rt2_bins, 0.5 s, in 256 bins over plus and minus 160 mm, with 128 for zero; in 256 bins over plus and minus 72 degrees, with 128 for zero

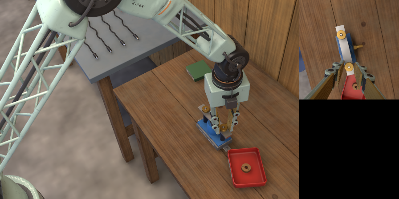R 791 -103 120, 0 0 -100, 93 -36 0, 35. Camera 313 -652 1140, 24 60 -76, 86 -50 -12

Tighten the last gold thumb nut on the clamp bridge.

0 128 128 128 128 128 207 205
